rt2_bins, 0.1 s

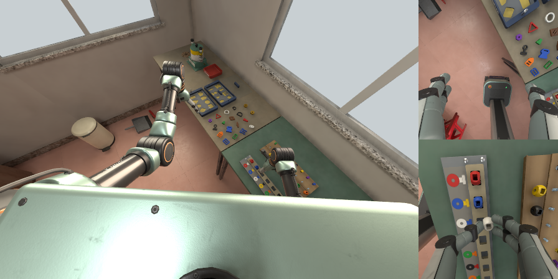R 358 -307 63, 4 -5 -100, 56 -83 6, 12, tips 0 -15 145, 12 14 147, -12 14 146. L 598 165 262, 0 0 -100, 0 -100 0, 126, tips 0 75 145, 12 -74 147, -12 -74 147. Base. Camera 117 3 853, 47 2 -88, 5 -100 0

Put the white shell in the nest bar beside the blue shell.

0 125 129 128 128 128 128 255 128 128 128 128 128 128 128 128 128 128 128 128 128 128 128 0 128 128 128 128 128 128 128 128 128 128 128 128
